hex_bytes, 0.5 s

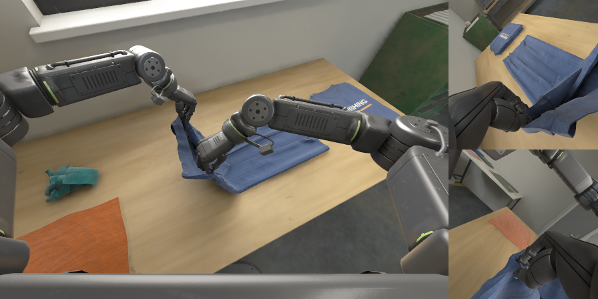R -38 435 242, -19 98 -9, -89 -20 -40, 0, tips 12 29 104, 18 40 105, 4 39 105, -10 38 103, -24 40 92. L -124 435 431, -19 98 -9, -89 -21 -41, 0, tips 13 -35 105, 19 -44 106, 3 -41 105, -11 -38 102, -23 -40 91. Base. Head 0 54. Camera 1429, 0 81 58, 100 -1 0

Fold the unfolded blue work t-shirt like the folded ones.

8007F37FB7EF7F87FDFFF8008008008008008008008008008008008008008008007FD7F48007F97FF800FFF800800800800800800800800800800800800800800800A952827F6800800
